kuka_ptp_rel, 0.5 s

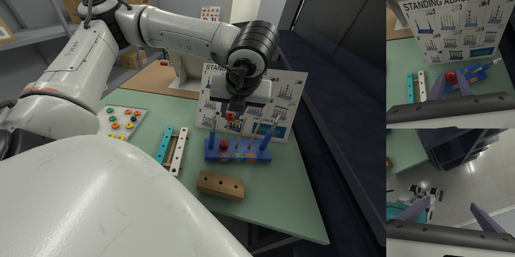R joints -15 100 58 129 -53 115 -127, 251 -340 287, 0 0 -100, 0 -100 0, 128. L joints 117 46 -104 122 -100 93 105, 473 237 203, 43 27 -86, 53 -85 0, 34. Torso joints 340. Base. Head 46 44. Camera 127 59 493, 50 52 -69, 72 -70 0

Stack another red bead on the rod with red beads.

R: PTP_REL {A1 -0.09, A2 -0.14, A3 -0.09, A4 0.23, A5 -0.16, A6 -0.12, A7 0.05}
L: PTP_REL {A1 -10.19, A2 -0.95, A3 -7.38, A4 2.06, A5 -13.24, A6 -6.99, A7 7.49}
L: GRIP(24.0)
SET_torso({t1 1.5})
